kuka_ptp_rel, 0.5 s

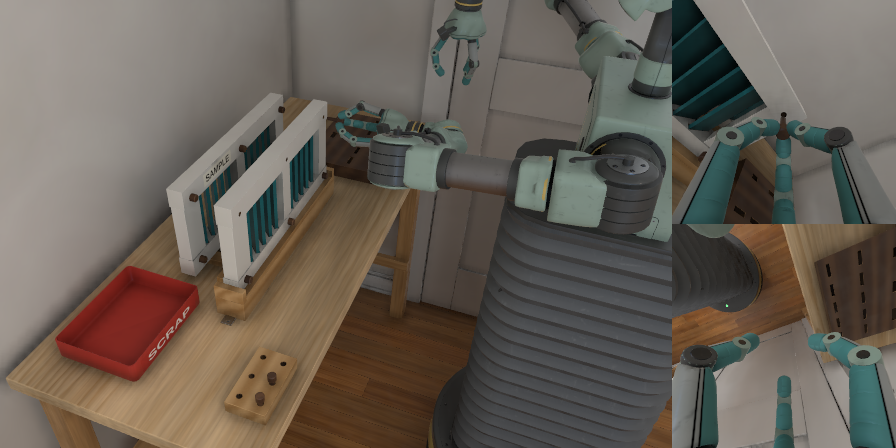R joints 121 55 -96 117 -108 123 -110, 394 -271 268, 0 0 -100, 64 -77 0, 62, tips 0 -39 147, 33 19 146, -34 20 147. L joints 85 0 -110 103 44 -134 -22, 602 -70 194, 100 1 0, 0 0 100, 9, tips 0 12 146, 12 -7 146, -10 -6 146. Torso joints 341. Base. Camera 181 1078 847, 28 -74 -61, -93 -37 2

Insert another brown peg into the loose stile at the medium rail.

R: GRIP(62.1)
L: PTP_REL {A1 1.01, A2 -0.34, A3 -1.00, A4 -2.60, A5 -0.92, A6 3.45, A7 -0.76}
L: GRIP(12.9)
